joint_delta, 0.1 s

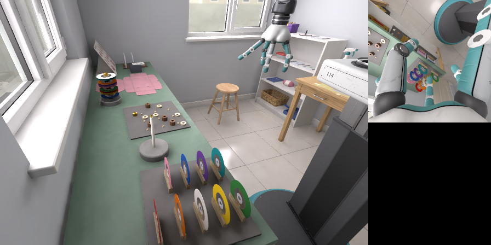R joints 46 -4 139 0 45 -136, 288 -237 396, 0 0 -100, 0 100 0, 106, tips 0 -51 154, 116 -38 126, 39 54 152, -39 54 152, -116 -38 126. Torso joints 827. Base. Camera 733 514 606, -10 -84 -54, -99 11 2

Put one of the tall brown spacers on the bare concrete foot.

R499501500500499501480t500524496i504499496m497496499r503496499l496499496
